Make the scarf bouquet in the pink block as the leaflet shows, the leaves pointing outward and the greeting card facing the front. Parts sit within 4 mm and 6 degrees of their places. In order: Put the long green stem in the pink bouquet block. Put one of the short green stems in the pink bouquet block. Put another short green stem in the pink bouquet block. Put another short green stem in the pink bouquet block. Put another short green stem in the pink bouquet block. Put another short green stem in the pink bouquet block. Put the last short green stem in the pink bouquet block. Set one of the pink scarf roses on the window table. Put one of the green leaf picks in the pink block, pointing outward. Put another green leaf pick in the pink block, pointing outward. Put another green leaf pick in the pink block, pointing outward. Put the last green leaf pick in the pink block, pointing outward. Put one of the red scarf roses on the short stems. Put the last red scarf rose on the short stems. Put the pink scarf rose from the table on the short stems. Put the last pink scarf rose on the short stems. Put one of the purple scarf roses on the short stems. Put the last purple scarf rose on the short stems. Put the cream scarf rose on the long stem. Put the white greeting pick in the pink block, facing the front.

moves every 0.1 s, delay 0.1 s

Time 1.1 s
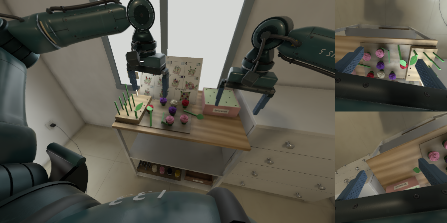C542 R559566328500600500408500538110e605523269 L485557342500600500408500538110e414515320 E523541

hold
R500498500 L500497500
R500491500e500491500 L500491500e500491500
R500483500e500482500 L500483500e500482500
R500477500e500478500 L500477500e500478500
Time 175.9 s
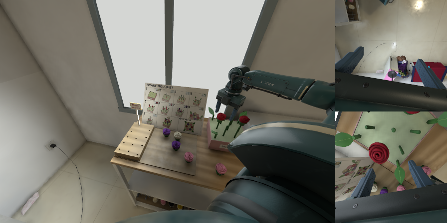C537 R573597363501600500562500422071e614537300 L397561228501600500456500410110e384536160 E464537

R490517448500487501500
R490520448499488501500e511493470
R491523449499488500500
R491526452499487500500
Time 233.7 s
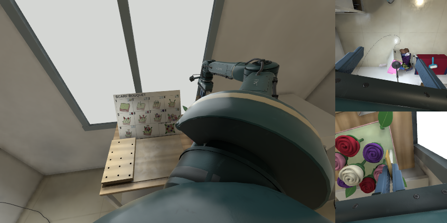C540 R558611412500600500482500598014e576539341 L404560191501600500492500400110e417536123 E443540

hold
hold
hold
hold
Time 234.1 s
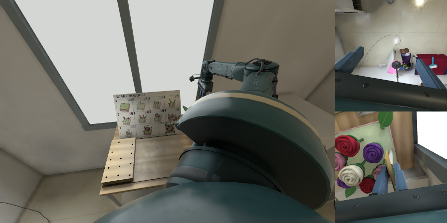C540 R557610412500600500482500598014e576539341 L404560191501600500492500400110e417536123 E443540

R500487500
R500474499
R498466493
R496463485500500500540
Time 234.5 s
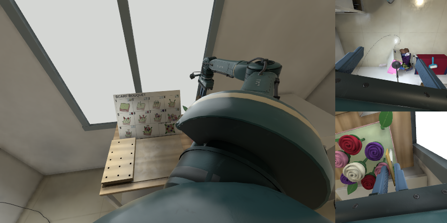C540 R557603412500600500482500598014e578538339 L404560191501600500492500400110e417536123 E443540

R494467474500500500540e520499483
R491474465499500500540e522500478
R489480459499500500533e522497476
R488484457e521498475
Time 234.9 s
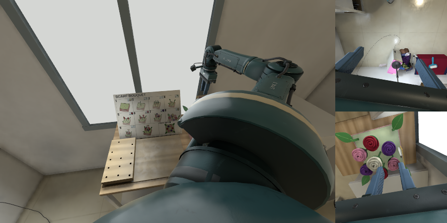C540 R554589399500600501482499598040e588537329 L404560191501600500492500400110e417535123 E443540

R488487458e517499478
R489490461e515500479
R491492466
R492494473
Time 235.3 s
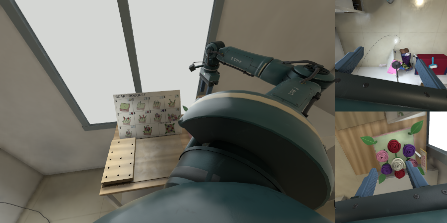C540 R549583382500600501482499598060e594537320 L404560191501600500492500400110e417536123 E443540

R495498485
hold
hold
hold
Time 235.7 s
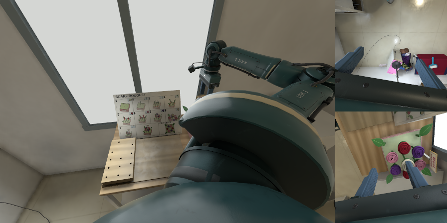C540 R548582376500600500482500598060e595536318 L404560191501600500492500400110e417536123 E443540

hold
hold
R500500500
hold
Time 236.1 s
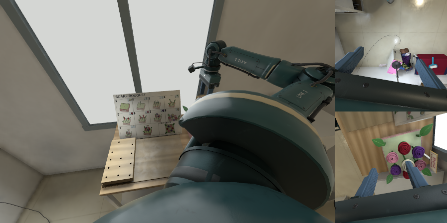C540 R548582376500600500482500598060e595536318 L404560191501600500492500400110e417536123 E443540

hold
hold
hold
hold
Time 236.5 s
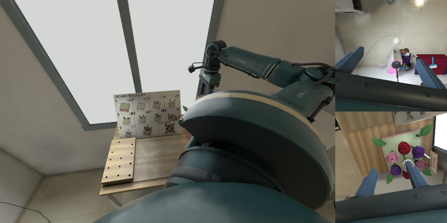C540 R548582376500600500482500598060e595536318 L404560191501600500492500400110e417536123 E443540

done
